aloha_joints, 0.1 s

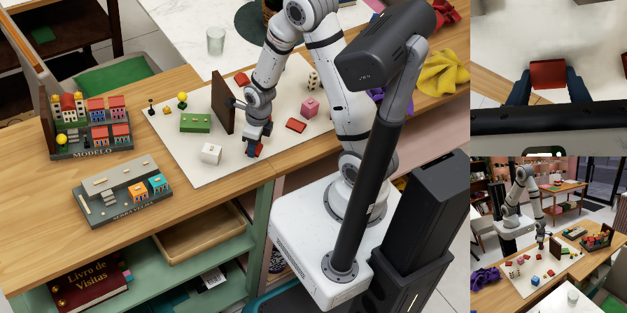R joints -13 32 135 -1 13 -25, 412 84 22, 0 0 -100, 63 -77 0, 45. Torso joints 530. Base. Camera -591 812 1437, 54 -36 -76, -50 -86 5
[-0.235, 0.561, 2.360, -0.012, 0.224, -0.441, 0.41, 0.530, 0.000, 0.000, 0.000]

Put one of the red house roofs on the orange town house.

[-0.236, 0.545, 2.362, -0.011, 0.237, -0.440, 0.33, 0.530, 0.000, 0.000, 0.000]
